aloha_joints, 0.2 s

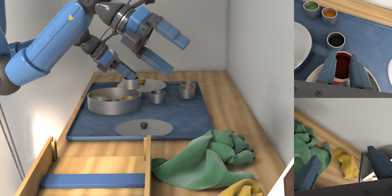R joints 18 17 117 0 -79 122, 627 -397 281, 78 -26 -57, 29 -66 69, 94. L joints -15 -10 119 -17 -62 -159, 525 152 110, 76 5 -65, 7 -100 0, 28. Torso joints 747. Camera 546 -1460 491, 2 96 -27, 100 -2 -2
[-0.269, -0.177, 2.072, -0.295, -1.073, -2.769, 0.30, 0.322, 0.289, 2.050, 0.006, -1.373, 2.131, 1.00, 0.747]

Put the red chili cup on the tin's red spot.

[-0.257, -0.215, 2.083, -0.295, -1.046, -2.767, 0.31, 0.322, 0.289, 2.048, 0.005, -1.372, 2.131, 1.00, 0.747]
